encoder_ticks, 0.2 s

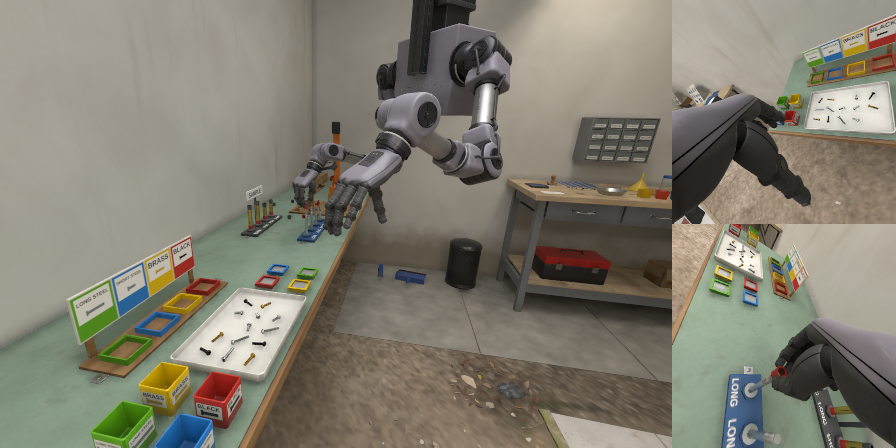R joints -10 2 116 14 -71 -19, 412 -241 142, 0 0 -100, 94 34 0, 12, tips 15 33 124, 22 61 126, 5 59 125, -12 42 57, -28 40 52. L joints 25 25 91 25 -79 1, 593 425 283, 0 0 -100, -100 0 0, 96, tips 15 12 123, 26 -105 124, 5 -106 125, -16 -106 122, -40 -102 103. Torso joints 647. Base. Camera 907 911 464, -46 -83 -31, -88 48 2
1932,2065,3367,2203,1244,1827,12,15,33,124,22,61,126,5,59,125,-12,42,57,-28,40,52,2327,2330,3087,2329,1152,2055,96,15,12,123,26,-105,124,5,-106,125,-16,-106,122,-40,-102,103,647,0,0,2048

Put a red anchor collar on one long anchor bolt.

1922,2080,3356,2230,1276,1831,0,15,36,123,22,58,125,5,58,124,-12,41,59,-28,39,54,2327,2330,3087,2329,1152,2055,96,15,12,123,26,-105,124,5,-106,125,-16,-106,122,-40,-102,103,647,0,0,2048
